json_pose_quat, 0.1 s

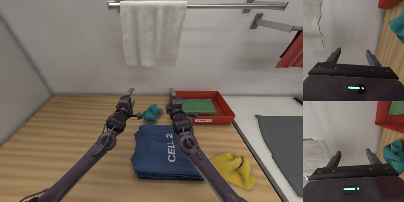R 666 -107 246, 99 11 0, 0 0 -100, 79. L 671 108 245, 98 -21 -1, -1 0 -100, 80. Base. Head 0 40. Camera 140 0 660, 76 0 -65, 0 -100 0
{"right": {"position": [0.666, -0.107, 0.246], "rotation": [0.527, -0.527, 0.472, -0.472], "gripper": 0.079}, "left": {"position": [0.671, 0.108, 0.245], "rotation": [0.442, -0.444, 0.553, -0.550], "gripper": 0.080}, "base": [0.000, 0.000, 0.000], "head": [0.001, 0.700]}

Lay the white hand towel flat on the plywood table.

{"right": {"position": [0.670, -0.109, 0.260], "rotation": [0.555, -0.484, 0.437, -0.517]}, "left": {"position": [0.673, 0.110, 0.260], "rotation": [0.490, -0.410, 0.507, -0.578]}}
